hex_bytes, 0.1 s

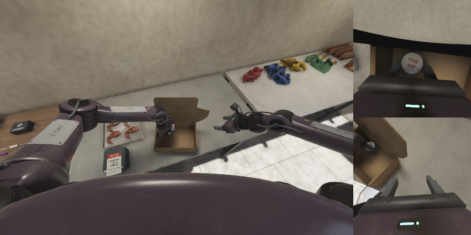R 250 582 336, -36 81 46, 72 -7 69, 77. L -66 727 350, -1 96 26, 100 1 4, 53. Base. Head 0 57. Camera 1555, 0 84 54, 100 0 0

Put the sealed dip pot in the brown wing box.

82B87482174887C93C473800800800800800800897800800800800800
